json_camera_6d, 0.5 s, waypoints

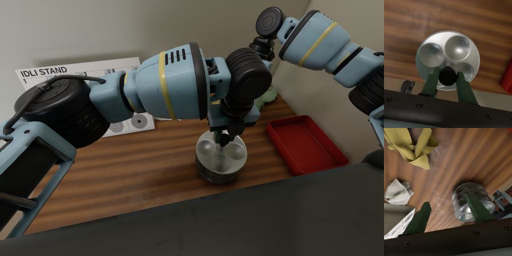R 170 -132 545, -28 78 56, 74 55 -39, 70. L 94 28 437, 0 58 81, 99 -12 9, 33. Base. Camera 564, 0 -60 -80
{"right": {"position": [0.170, -0.132, 0.545], "rotation": [0.614, -0.306, 0.727, 0.739, 0.547, -0.394], "gripper": 0.070}, "left": {"position": [0.094, 0.028, 0.437], "rotation": [-0.155, -0.802, 0.576, 0.988, -0.125, 0.093], "gripper": 0.033}, "base": [0.000, 0.000, 0.000]}

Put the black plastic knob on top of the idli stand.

{"right": {"position": [0.170, -0.132, 0.545], "rotation": [0.614, -0.306, 0.727, 0.739, 0.547, -0.393], "gripper": 0.070}, "left": {"position": [0.095, 0.029, 0.436], "rotation": [0.599, -0.647, 0.472, 0.801, 0.488, -0.348], "gripper": 0.026}, "base": [0.000, 0.000, 0.000]}
